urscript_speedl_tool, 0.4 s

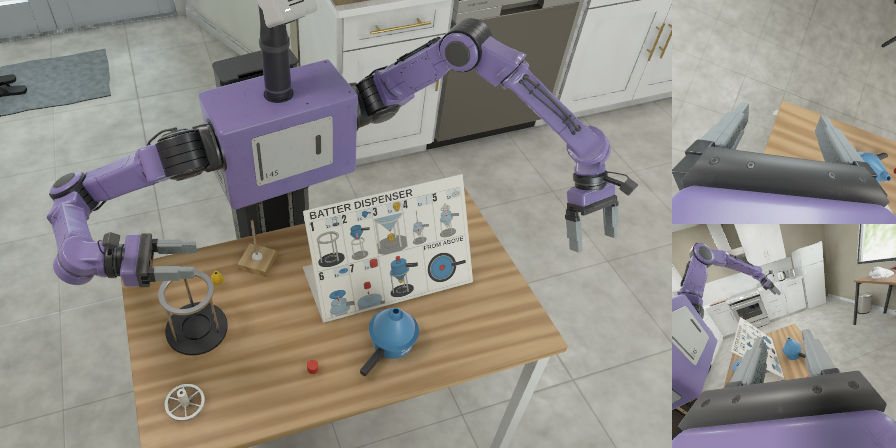R -288 970 798, 99 9 8, 8 8 -99, 50. L 568 1061 934, 18 87 -46, -88 -6 -46, 94. Base. Camera 2132, 0 74 68, 100 0 0

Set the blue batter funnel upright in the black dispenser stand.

speedl(in_tool([-0.088, 0.060, 0.177, 0.07, -0.62, 0.03]), a=5) # right
rq_move(118) # right
speedl(in_tool([0.000, 0.000, 0.000, 0.00, 0.00, 0.00]), a=5) # left
rq_move(0) # left
set_base([0.000, 0.000, 0.000])
